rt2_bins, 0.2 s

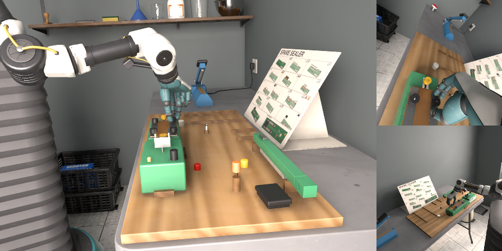R 479 -363 92, 0 -1 -100, 70 71 -1, 23, tips 15 28 124, 24 66 126, 7 66 125, -10 40 66, -21 39 59. Base. Camera 121 -1201 315, 42 87 -27, 89 -45 -5

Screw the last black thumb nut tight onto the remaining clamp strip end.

0 128 128 127 128 127 186 220 128 130 128 128 126 128 128 126 128 128 128 128 128 128 128 128 128 128
